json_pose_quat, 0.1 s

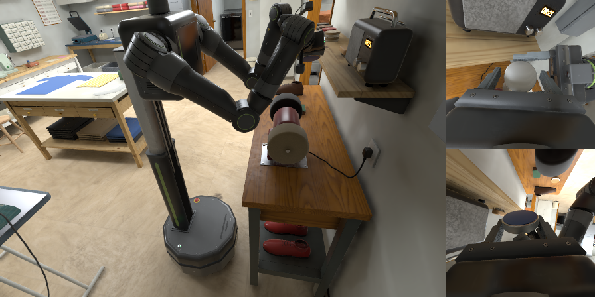R 580 49 1342, 30 81 -50, -95 21 -22, 69. L 582 48 1345, 55 -62 -56, -41 -78 46, 85. Camera 459 -817 1553, -22 78 -59, 97 20 -9
{"right": {"position": [0.580, 0.049, 1.342], "rotation": [0.444, -0.583, 0.640, 0.232], "gripper": 0.069}, "left": {"position": [0.582, 0.048, 1.345], "rotation": [0.310, 0.876, -0.111, 0.351], "gripper": 0.085}}

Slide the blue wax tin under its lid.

{"right": {"gripper": 0.059}, "left": {"rotation": [0.310, 0.876, -0.111, 0.352], "gripper": 0.087}}
